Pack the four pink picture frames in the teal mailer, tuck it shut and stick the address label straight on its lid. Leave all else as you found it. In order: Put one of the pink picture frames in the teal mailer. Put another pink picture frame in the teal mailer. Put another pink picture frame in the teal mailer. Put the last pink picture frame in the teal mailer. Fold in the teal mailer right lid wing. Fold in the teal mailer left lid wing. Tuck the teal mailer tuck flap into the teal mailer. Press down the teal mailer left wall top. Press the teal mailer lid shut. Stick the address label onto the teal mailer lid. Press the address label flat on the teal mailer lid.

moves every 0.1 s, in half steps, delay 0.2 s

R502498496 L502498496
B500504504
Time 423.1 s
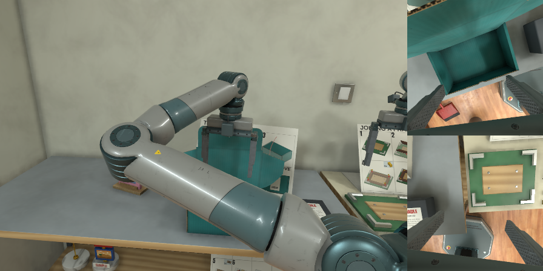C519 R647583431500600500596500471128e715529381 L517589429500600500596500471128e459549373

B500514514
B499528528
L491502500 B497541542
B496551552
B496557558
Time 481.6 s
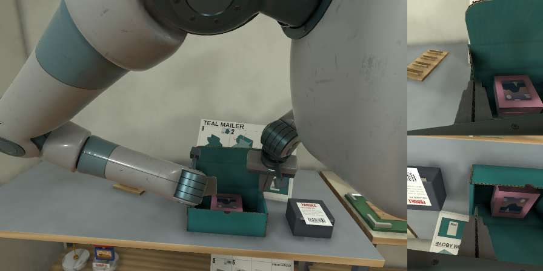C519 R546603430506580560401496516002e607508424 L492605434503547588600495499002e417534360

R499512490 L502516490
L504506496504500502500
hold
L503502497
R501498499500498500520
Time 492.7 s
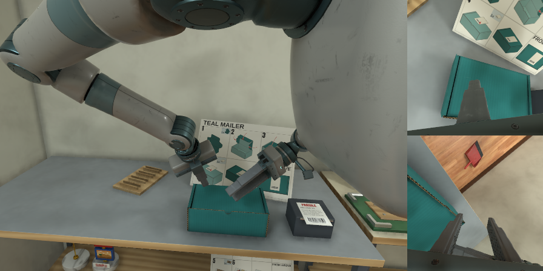C519 R519597411419557485461429441052e651538403 L502604439525583549589460523000e416502381

R564468492459558555500e576590327 L551486513456442492500
R564478495462556550500e552586322 L546488511461444493500
R565490496465556544500e534586311 L546486511463444496500
R567500498465558539497e514584300 L546486514463440499500
R566512501468562533500e492580290 L549484517463436502500
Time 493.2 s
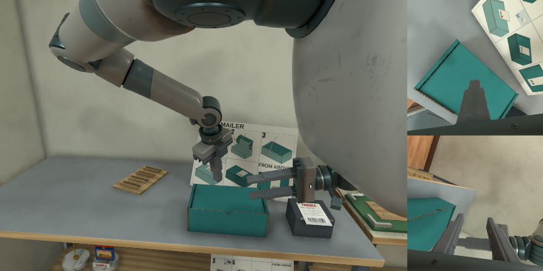C519 R532590409402519510480404480049e671555372 L512602442515594530566468567000e430497396

R565524502470564526500e470574284 L550482518463434505500
R566538503470570517500 L552482517466434507500
R566550503469574510500 L550482516467434509500
R569558503467578503500 L541484511476446509500
R574566502468580498496 L525490506484468507500
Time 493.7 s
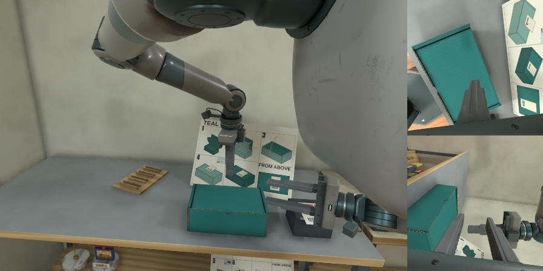C519 R545593410413507549497400508046e671570331 L523599447504600509528490596000e447496408

R581568498466580491500
R589570490465582483497 L500498500
R598566482465580478500
R608564475464580473500
R618556468463576469500
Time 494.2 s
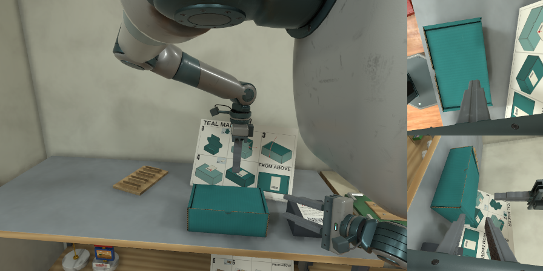C519 R561606410451525584503405531041e652576294 L527597448500600500509500600000e457497412

R626548461461574465500
R604534462468558469500
R564520472
R529510484492518491500
hold
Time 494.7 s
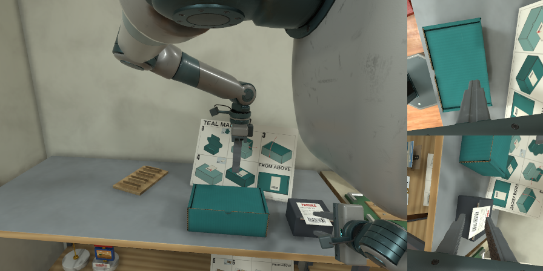C519 R584616404502551586504414551041e627574274 L527597448500600500510500600000e457497412

hold
hold
hold
hold
R500498497 L500498497
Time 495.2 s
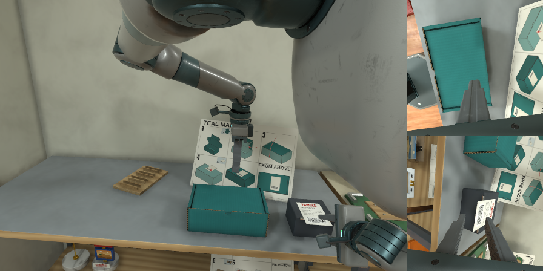C519 R586617403507553585505415553041e622574272 L527597448500600500510500600000e457497412

L499498496
hold
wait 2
R502502520
R504506543500498500500
R507510560
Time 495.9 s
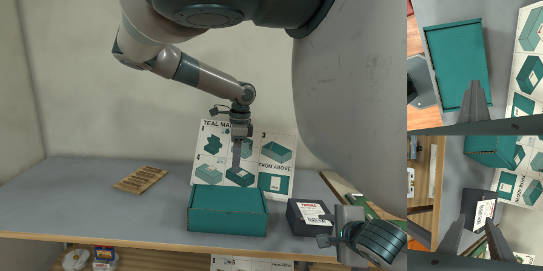C519 R586617403507553585505415553041e621574272 L526597448500600500510500600000e457497412

R505510561500498500479
R503506544
R502502523
L500496497
hold
